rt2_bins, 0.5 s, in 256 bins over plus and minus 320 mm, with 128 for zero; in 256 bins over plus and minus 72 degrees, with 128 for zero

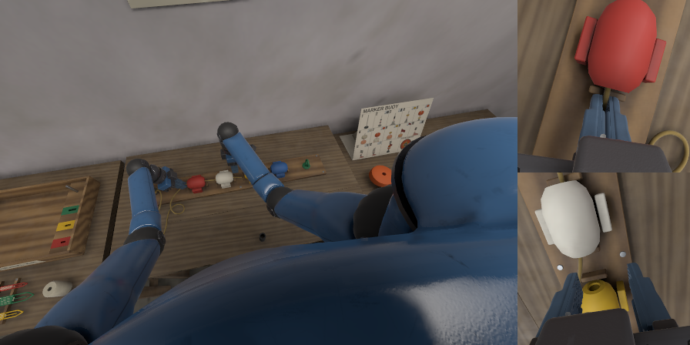R 569 -87 102, -1 0 -100, 98 -21 -1, 50. L 589 171 42, -3 -42 -91, -100 6 0, 5. Base. Camera 93 -24 855, 46 -18 -87, -36 -93 0

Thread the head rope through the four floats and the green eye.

0 117 130 108 128 132 112 217 128 128 128 128 128 128 255 128 128 128
